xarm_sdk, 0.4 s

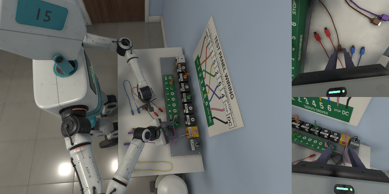R 487 -339 174, 71 0 -71, 0 -100 1, 65. L 383 -115 23, 0 1 -100, -96 -27 0, 25. Base. Camera 290 -431 1069, 10 34 -93, 96 -28 1
right.set_servo_cartesian([486.7, -338.9, 174.2, 179.5, -45.1, 0.3])
right.set_gripper_position(433)
left.set_servo_cartesian([383.1, -115.4, 22.7, 179.9, 0.6, -74.4])
left.set_gripper_position(167)
base.move(0.0, 0.0, 0.0)

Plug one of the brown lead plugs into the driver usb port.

right.set_servo_cartesian([486.6, -338.8, 174.2, 179.6, -45.1, 0.3])
left.set_servo_cartesian([382.7, -115.5, 15.5, 180.2, 0.1, -74.3])
left.set_gripper_position(1)
base.move(0.1, 0.0, 0.0)
